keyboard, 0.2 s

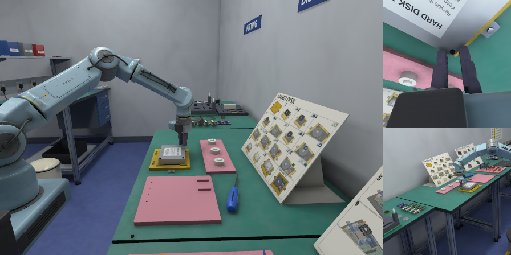R -33 346 926, 0 100 0, -75 0 67, 16. Base. Camera 1219, 0 29 96, 100 0 0

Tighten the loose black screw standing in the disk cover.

> d2 w3 q22
